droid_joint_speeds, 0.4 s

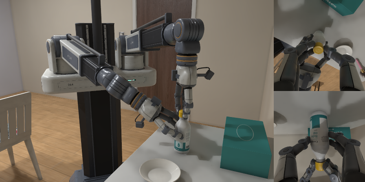R joints -19 78 100 53 -39 -157, 649 165 71, 48 70 -53, -82 57 0, 40, tips 0 -28 145, 12 28 146, -12 29 146. L joints 0 97 189 0 -97 166, 656 171 136, 0 0 -100, 97 -24 0, 19, tips 0 18 145, 12 -18 146, -12 -18 147. Torso joints 660. Camera 1213 -144 377, -92 27 -27, 29 96 -1

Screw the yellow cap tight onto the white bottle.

[0.00, 0.00, 0.001, 0.00, 0.00, 0.00, 0.80, 0.000, 0.000, 0.000, 0.000, 0.000, 0.000, 0.000, 0.000, 0.000, 0.00, -0.01, 0.001, 0.00, 0.01, -0.01, 0.98, 0.000, -0.021, -0.013, 0.000, 0.016, -0.008, 0.000, 0.017, -0.008, 0.000]
